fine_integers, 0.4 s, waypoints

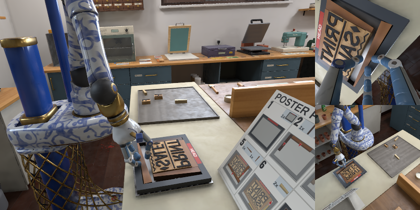R 283 -336 40, 34 0 -94, -94 -2 -34, 24, tips 0 -20 147, 17 10 147, -16 10 146. Base. Camera 299 -879 452, 8 92 -39, 99 -11 -4
28276,-33573,4020,-20520,20166,-3605,2374,0,-2041,14681,1735,958,14658,-1642,1031,14619,0,0,0

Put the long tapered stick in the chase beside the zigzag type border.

28744,-32763,4051,-19314,19473,-5119,2535,0,-2032,14677,1770,1008,14700,-1839,1066,14704,4,0,2
